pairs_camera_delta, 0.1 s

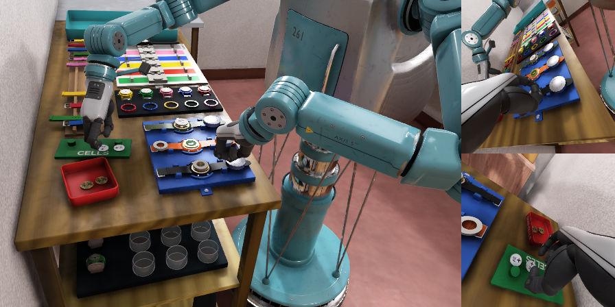R -286 -24 802, -10 81 57, -11 56 -82, 14, tips 17 27 106, 18 68 108, 6 44 74. L 3 33 719, -9 82 56, 66 47 -58, 0, tips 33 -78 94, 29 -110 121, 5 -40 64. Base. Camera 1297, 11 -81 -57

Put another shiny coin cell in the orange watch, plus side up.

R: position x=-1 y=+7 z=+5 grip=+1 thumb thumb_x=+0 thumb_y=+0 thumb_z=+0 index index_x=+0 index_y=+0 index_z=+0 middle middle_x=+0 middle_y=+0 middle_z=-1 | L: position x=+0 y=+0 z=+0 thumb thumb_x=+0 thumb_y=+0 thumb_z=+0 index index_x=+0 index_y=+1 index_z=+0 middle middle_x=+0 middle_y=+0 middle_z=+0
